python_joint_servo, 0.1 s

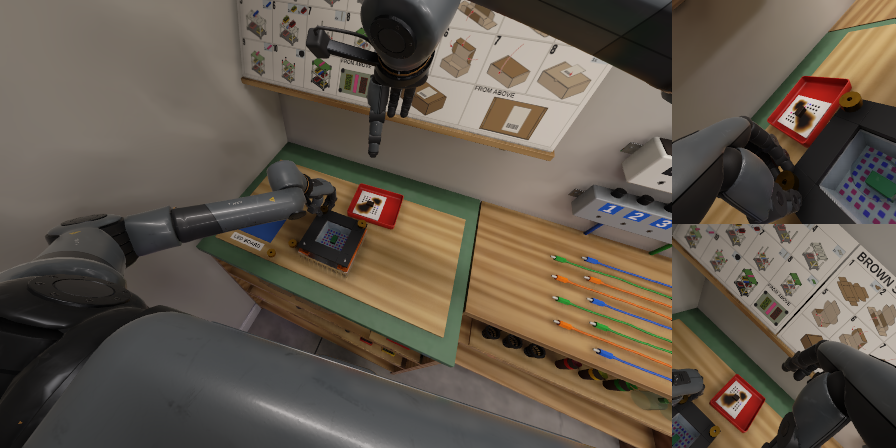R joints 96 44 -62 101 -111 94 -105, 502 49 454, 0 0 -100, 100 0 0, 96, tips 17 -13 122, 29 106 123, 6 107 125, -18 107 121. L joints 25 57 -52 107 37 -45 30, 560 186 100, -1 0 -100, -89 46 1, 18, tips 18 -29 124, 25 -64 124, 6 -63 124, -13 -40 59. Torso joints 769. Base. Head 16 56. Camera 118 20 712, 54 15 -83, 28 -96 0
right.servo_j([1.670, 0.763, -1.076, 1.757, -1.937, 1.634, -1.841])
right.gripper.move(0.096)
right.move_thumb(0.017, -0.013, 0.122)
right.move_index(0.029, 0.106, 0.123)
right.move_middle(0.006, 0.107, 0.125)
right.move_ring(-0.018, 0.107, 0.121)
left.servo_j([0.437, 0.998, -0.905, 1.868, 0.652, -0.785, 0.532])
left.gripper.move(0.018)
left.move_thumb(0.018, -0.029, 0.124)
left.move_index(0.025, -0.064, 0.124)
left.move_middle(0.006, -0.063, 0.124)
left.move_ring(-0.013, -0.040, 0.059)
torso.move(0.769)
base.move(0.000, 0.000, 0.000)
head.move(0.279, 0.977)

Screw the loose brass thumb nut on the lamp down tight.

right.servo_j([1.670, 0.764, -1.076, 1.757, -1.936, 1.634, -1.842])
left.servo_j([0.600, 1.085, -1.016, 1.814, 1.147, -0.662, -0.035])
left.gripper.move(0.003)
left.move_thumb(0.018, -0.045, 0.119)
left.move_index(0.024, -0.057, 0.122)
left.move_middle(0.006, -0.056, 0.121)
left.move_ring(-0.013, -0.041, 0.058)
head.move(0.280, 0.977)
